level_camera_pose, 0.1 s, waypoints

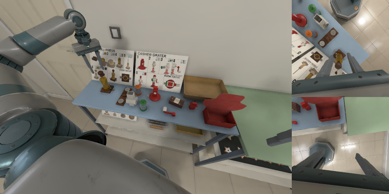R 498 360 64, 0 100 0, 88 0 -48, 128. L -317 370 548, 0 100 0, -76 0 -65, 56. Base. Head 29 50. Camera 641, 0 77 64, 100 0 0
R625590266500600500588500452128 L421593387500600500424500435056 B500500500 E500500

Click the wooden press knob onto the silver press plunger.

done
